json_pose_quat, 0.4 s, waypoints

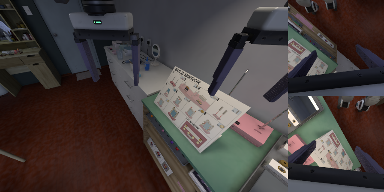R 391 -201 389, 0 0 -100, 0 100 0, 128. L 414 152 380, 0 0 -100, 0 100 0, 128. Base. Head 10 42. Camera 153 15 554, 74 12 -66, 17 -99 0
{"right": {"position": [0.391, -0.201, 0.389], "rotation": [0.000, 0.000, 1.000, 0.001], "gripper": 0.128}, "left": {"position": [0.414, 0.152, 0.380], "rotation": [0.001, 0.001, -1.000, 0.000], "gripper": 0.128}, "base": [0.000, 0.000, 0.000], "head": [0.167, 0.726]}

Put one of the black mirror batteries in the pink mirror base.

{"right": {"position": [0.391, -0.202, 0.389]}, "left": {"rotation": [0.000, 0.001, -1.000, 0.001]}, "base": [0.048, -0.005, -0.216]}
